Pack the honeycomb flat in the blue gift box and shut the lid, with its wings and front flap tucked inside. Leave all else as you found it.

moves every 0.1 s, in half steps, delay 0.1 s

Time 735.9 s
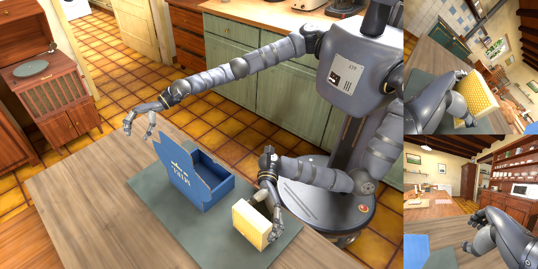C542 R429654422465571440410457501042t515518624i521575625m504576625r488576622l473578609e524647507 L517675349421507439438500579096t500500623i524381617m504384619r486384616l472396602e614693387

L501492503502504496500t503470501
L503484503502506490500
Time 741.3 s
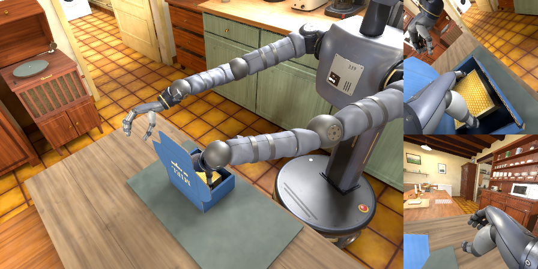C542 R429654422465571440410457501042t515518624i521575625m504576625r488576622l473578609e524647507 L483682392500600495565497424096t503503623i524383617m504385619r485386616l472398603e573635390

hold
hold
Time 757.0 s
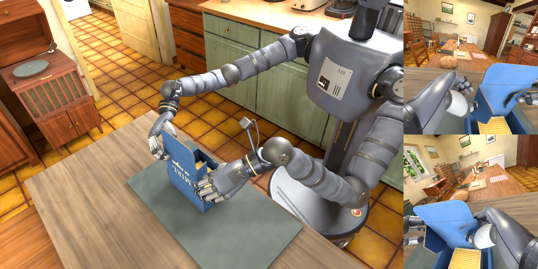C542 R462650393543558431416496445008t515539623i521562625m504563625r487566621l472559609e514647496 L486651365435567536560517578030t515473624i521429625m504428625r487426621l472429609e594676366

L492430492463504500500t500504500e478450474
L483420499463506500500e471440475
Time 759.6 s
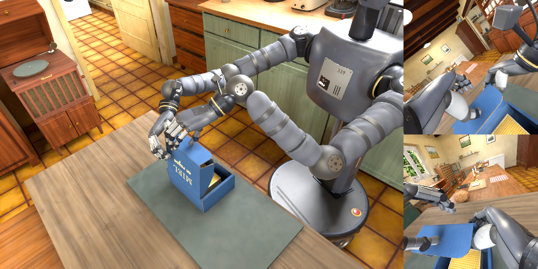C542 R462650394543558431416496445009t515536624i521562625m504560624r487566621l472559609e514648496 L472635389463592486587540530051t516486625i521421625m504421625r487420621l472418610e570647373

L501508498
Lt499505499
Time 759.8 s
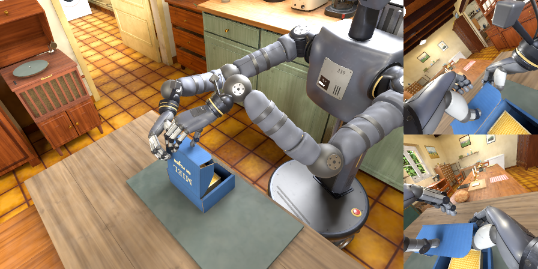C542 R462650394543558431416496445009t515536624i521562625m504560624r487566621l472559609e514648496 L472636390466593488588536531052t515488625i521421625m504421625r487420621l472418610e569646373

hold
Lt499503499
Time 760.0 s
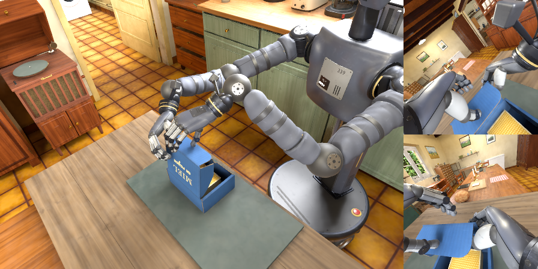C542 R462650394543558431416496445009t515537624i521562625m504560624r487566621l472559609e514648496 L472636390466593488588536531053t515489625i521421625m504421625r487420621l472418610e569646374

Lt499501500
Lt499500500
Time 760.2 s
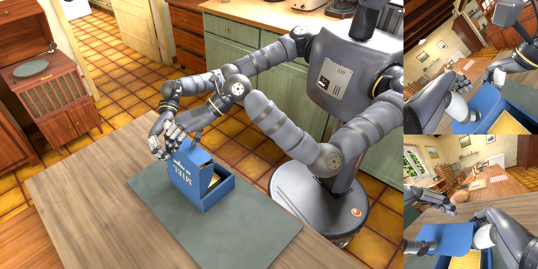C542 R462650394543558431416496445008t515537624i521562625m504560624r487566621l472559609e514647496 L472636390466593488588536531055t515491624i521421625m504421625r487420621l472418610e569646373

Lt499499501
Rt501500500m500502502r500497500l500502500 Lt500498501
R498500499t500483501i500509500m500512502r500504500l500512501
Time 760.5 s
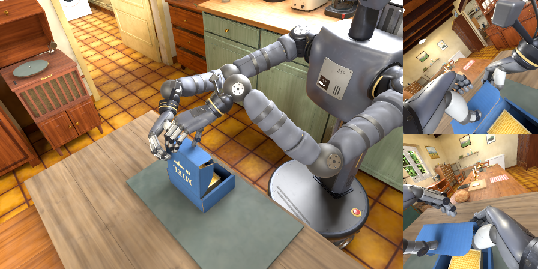C542 R462650394543558431416496445008t515538623i521562625m504560624r487566621l472559609e514647496 L472636390466593488588536531054t515490624i521421625m504421625r487420621l472418610e569646373

R496502500t500477500i500512500m500515501r500508500l500513501 L499506497t500497500
R494504504t500477500m500511500 L500508500t500497500
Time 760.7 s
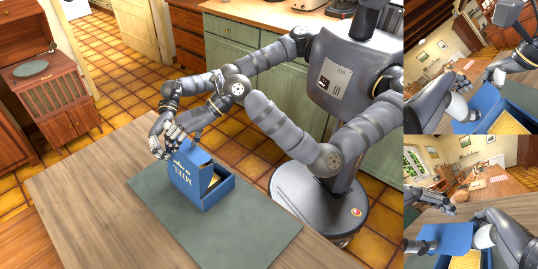C542 R462650394543558431416496445013t515535624i521563625m504563625r487565622l472562609e514647496 L472636390467593488588536531054t515489625i521421625m504421625r487420621l472418610e569646373

R490506509t501484499m500504500l500507499 L500508500501500498500t500497500
R482508518501502503500 L502508501502500496500t501497500
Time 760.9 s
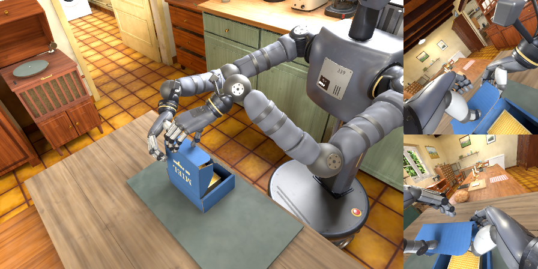C542 R461650394543558431416496445040t514518624i521572625m504573625r487572622l472571610e514647496 L472636390467593488588536531052t514488625i521421625m504421625r487420621l472418610e569646374

R475508529501504507500t501497500 L503508503
R471508540502504510500t501502500 L506512507503500497500
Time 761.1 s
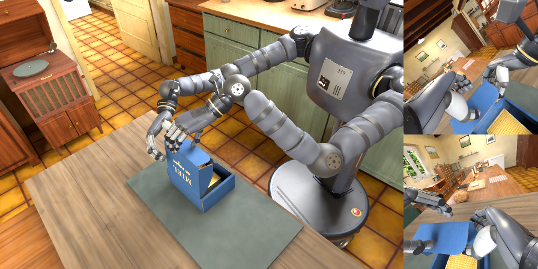C542 R460651396542559431416495446048t515510624i521573625m504574625r487574622l472575609e514647497 L473637390468594488589534531050t514486625i521421625m504421625r487420621l472418610e569646374

R466504545501506513500t500508501 L510518508502500494500
R465500548502506516500t500509501 L514528514503500493500t502500500
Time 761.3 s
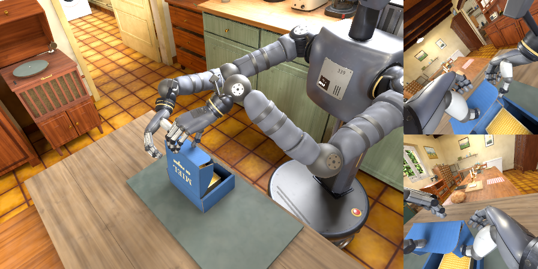C542 R456652400539561431416493447048t515510624i521573625m504573626r487574622l472575609e514648499 L473638390469594489589533531049t514485624i521421625m504421625r487420621l472418610e569647374

R467498549504506517500t499508501 L520538519504500491500
R475494546504506517500 L523544523504500491500
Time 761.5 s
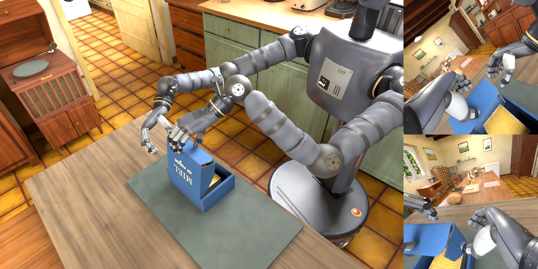C542 R452652405533563430415488449042t515516624i521573625m504573626r487574622l472576609e513649503 L475640392471595489590530531049t514484624i521421625m504421625r487420621l472418610e570648374

R483494541505506515500 L526546521503500493500t502501500
R490492539505506513500e497500544 L526548521t501501500e518532494
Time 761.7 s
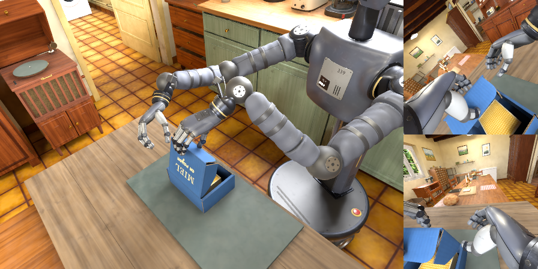C542 R449651410527566430415483451039t515520625i521573625m504573626r487574622l472576609e513649507 L478644394475596491591527531049t515485624i521420625m504421625r487420621l472418610e570651374

R495492537504506512500 L525550519500500500500t501501500
R499490534504508512500 L522548515498500506500i500501501
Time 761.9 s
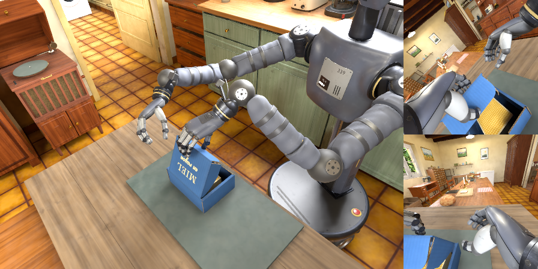C542 R448651415522569431414480452038t515520625i521574625m504573626r487574622l472576609e513649511 L480649397476597491591526532050t516486624i521420625m504421625r487420621l472418610e572654374

R501490533502508510500 L518546514498500510500
R502490527501508507500 L513540510498500510500t499499500
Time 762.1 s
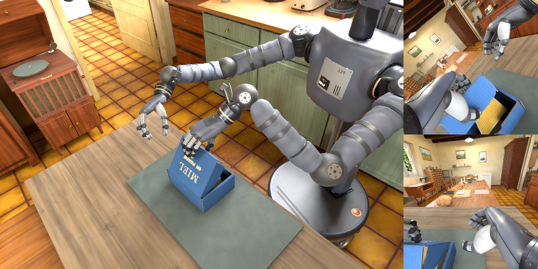C542 R448650418517571431414476455038t515520625i521574625m504573626r487574622l472576609e513650516 L483654399474596490591528531051t516487624i521420625m504421625r487420621l472418610e574658373

R501494518 L510530506497500507500i500502500
R501498509499502502500 L506518502498500506500i500501500m500501500r500503500l500503500
